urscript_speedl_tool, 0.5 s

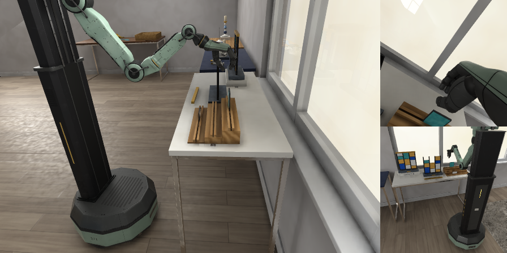R 177 305 1249, 30 95 0, 94 -30 -15, 20, tips 20 36 148, 27 75 150, 5 76 150, -16 76 145. Base. Camera 1381, -2 46 89, 100 5 0

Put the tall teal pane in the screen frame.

speedl(in_tool([-0.101, -0.002, 0.125, 0.47, -0.08, 0.03]), a=5)
rq_move(209)
set_thumb([0.000, 0.000, 0.000])
set_index([0.000, 0.000, 0.000])
set_middle([0.000, 0.000, 0.000])
set_ring([0.000, 0.000, 0.000])
set_base([0.000, 0.000, 0.000])
